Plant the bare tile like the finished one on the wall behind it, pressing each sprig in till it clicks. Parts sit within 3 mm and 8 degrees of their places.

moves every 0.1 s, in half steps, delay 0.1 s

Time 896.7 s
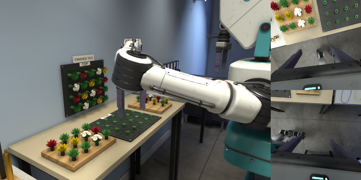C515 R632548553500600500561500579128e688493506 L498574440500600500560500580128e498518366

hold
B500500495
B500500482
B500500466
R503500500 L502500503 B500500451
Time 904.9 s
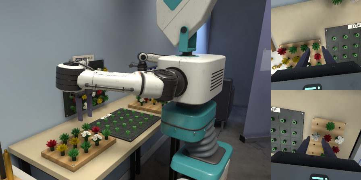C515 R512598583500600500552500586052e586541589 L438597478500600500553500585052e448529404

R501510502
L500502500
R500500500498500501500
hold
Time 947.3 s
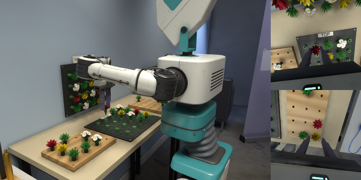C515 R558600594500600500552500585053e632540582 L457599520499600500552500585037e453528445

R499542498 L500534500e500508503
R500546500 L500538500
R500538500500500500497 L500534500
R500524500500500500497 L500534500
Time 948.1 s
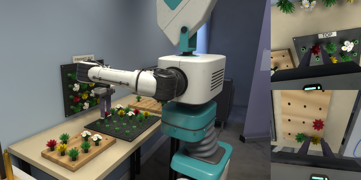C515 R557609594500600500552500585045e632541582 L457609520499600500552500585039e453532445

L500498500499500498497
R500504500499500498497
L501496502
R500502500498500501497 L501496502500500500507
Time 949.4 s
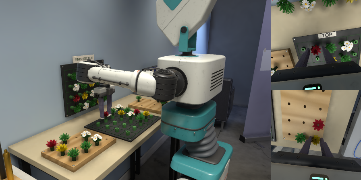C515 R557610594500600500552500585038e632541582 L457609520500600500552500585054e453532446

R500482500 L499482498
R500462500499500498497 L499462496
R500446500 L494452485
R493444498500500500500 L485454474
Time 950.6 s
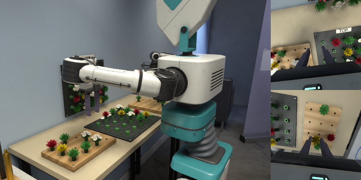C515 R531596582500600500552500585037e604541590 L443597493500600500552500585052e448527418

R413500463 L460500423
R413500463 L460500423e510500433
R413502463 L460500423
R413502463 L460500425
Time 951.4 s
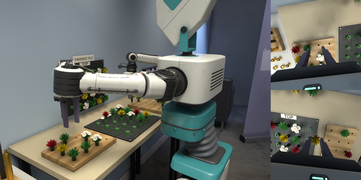C515 R495596567501600500552500585037e564540583 L426597461500600500552500585052e452530389

R458514484 L480512463
R486516495 L494514489
R501510502 L500510500
R501504502
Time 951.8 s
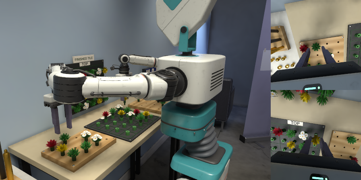C515 R483598562501600500552500585037e555541578 L421599450500600500552500585052e455532383

R500500500
hold
R500502500500500500497 L501502502500500500497
R500516500 L501520502
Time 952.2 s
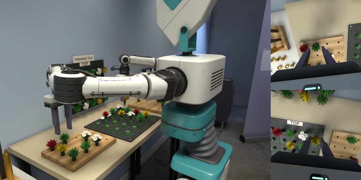C515 R483599562500600500552500585042e556541578 L421600450500600500552500585052e455532383

R500532500 L500540500
R500538500500500500507 L499546498
R500536500 L500540500500500500497
R500532500500500500507 L500526500
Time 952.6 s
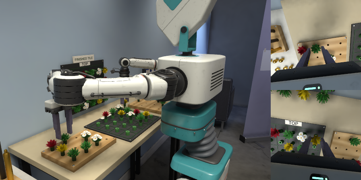C515 R483603562500600500552500585044e556544578 L421605450500600500552500585049e454534384

R500532500 L500514500500500500497
R500520500
L500506500500500500497
R498504501
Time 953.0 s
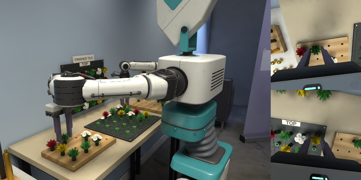C515 R483609562500600500552500585045e556547578 L421609450500600500552500585045e454535384

R498498501 L500506500502500499497
hold
L500504500500500500497
R498496501
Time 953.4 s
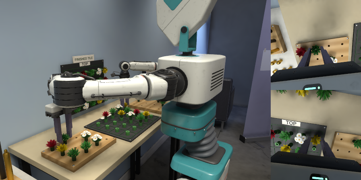C515 R483609562500600500552500585045e556547578 L421610450500600500552500585042e454535383

L499504498500500500497
R498496501501500502510
R498496501501500502507 L500502500500500500497
hold
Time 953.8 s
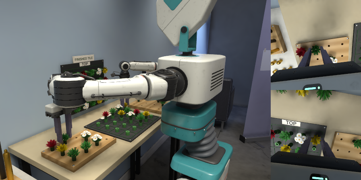C515 R483609562500600500552500585045e556547578 L421610450500600500552500585040e455535383

L500502500499500498497
hold
L500504500500500500497
R502498499 L500500500e502490499
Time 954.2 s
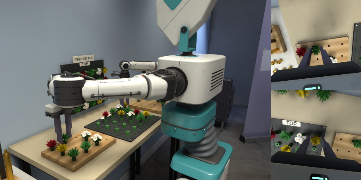C515 R483608562499600500552500585052e556546578 L421610450500600500552500585038e454535384

R503482500e501486502 L500482500e503486498
R505464504e506476505 L500462500500500500497
R520456513 L500446500
R534462522 L505444506
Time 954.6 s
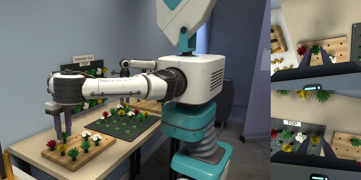C515 R483604563499600500552500585052e557544579 L421606450500600500552500585037e455533383

R551470535 L525456531
R565476544 L550472560
R574486550 L563484578
R577494550499500498500 L569492583
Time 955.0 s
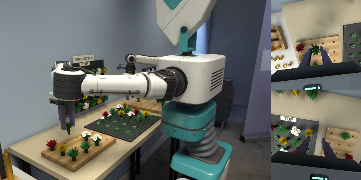C515 R494597569499600500552500585052e567541584 L426596457500600500552500585037e453530387

R576500548 L570498585e482486566
R574500550e578496517 L570500585e484486572
R574500550e577494513 L570500585e487486577
R574500550e576496508 L570500585e491486582
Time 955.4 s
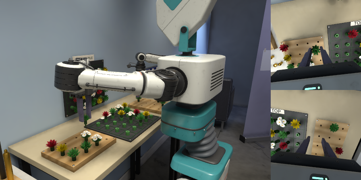C515 R508597579499600500552500585052e585541589 L439595473500600500552500585037e449527401

R574502550 L570500585
R574500550 L570500585
R577500550 L570502585
R574502550 L568502582
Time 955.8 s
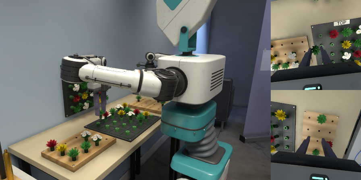C515 R525597590499600500552500585052e601541590 L455595492500600500552500585037e448525420

R569504546 L559504573e516492582
R561508539 L548508559
R538512524 L528512534
R512514509 L508514511
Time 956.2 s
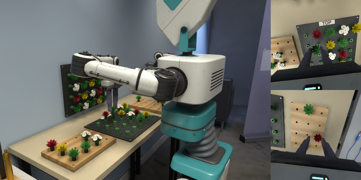C515 R542598601499600500552501585052e616541588 L470596510500600499552501585037e451524438

R498510501 L498510501
hold
hold
hold
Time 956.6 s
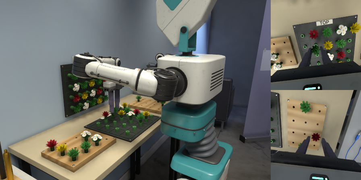C515 R543600602500600500552500585052e617541588 L471598511500600500552500585037e451525439

R499522498500500500497 L500518500
R499542498 L500534500
R502546499 L500538500
R501538502 L500534500
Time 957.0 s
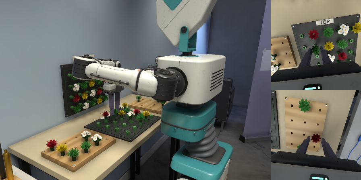C515 R543605602500600500552500585051e617543588 L471603511500600500552500585037e451527439

R500524500500500500497 L502534499
R500514500 L500532500
R500506500500500500497 L500520500
L500510500
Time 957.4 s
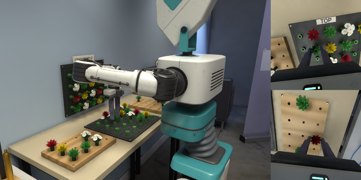C515 R543610602500600500552500585046e617544588 L471609511500600500552500585039e451531440

R500502500500500500497 L500504500
L500498500500500500497
R500502500500500500497 L500496500
hold
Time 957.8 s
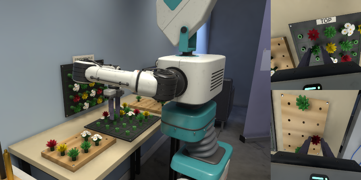C515 R543610602500600500552500585043e617544588 L471609511500600500552500585042e451531440

R500502500500500500497 L501496502500500500507
hold
R500502500500500500497 L501496502500500500507
hold
R500502500500500500497
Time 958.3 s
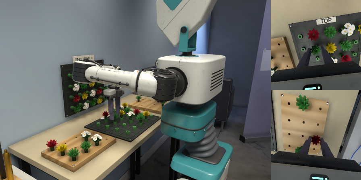C515 R543610602500600500552500585039e617544588 L471609511500600500552500585045e451531440

L500496500500500500507
R500502500498500501497
hold
R500502500500500500497
L501496502500500500510
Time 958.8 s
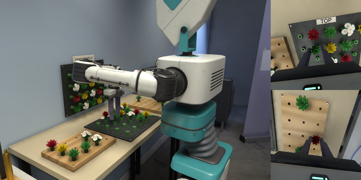C515 R543610602499600500552501585038e617544588 L471609511500600500552500585046e451531440

L500496500500500500507
R500498500500500500497 L500498500
R500482500 L499482498
R500462500 L499462496e502476496
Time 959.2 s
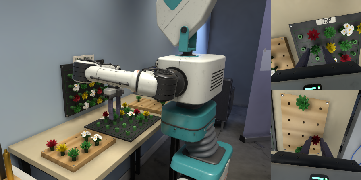C515 R543610602500600500552500585037e617544588 L471608511500600500552500585053e451531440

R500446500 L494452485e500470483
R496444495e492482503 L484456472
R477458475e478482507 L471468447
R458474457e462492509 L460482425
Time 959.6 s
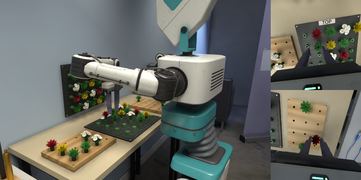C515 R543600602499600500552500585037e617541588 L470599508499600501552500585053e450525435

R448486446 L452492411
R447492445 L449498404
R446496443 L447500402
R446498443 L449500404
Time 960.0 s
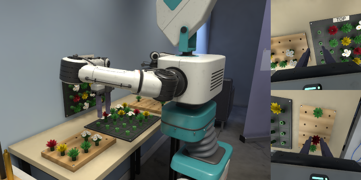C515 R532596590500600500552500585037e607541590 L458597487500600501552499585053e448526415

R446500443 L449500404e516508404
R448500444 L447500402e522510409
R448500444 L449500404e527514413
R447500445 L449502404e532516416
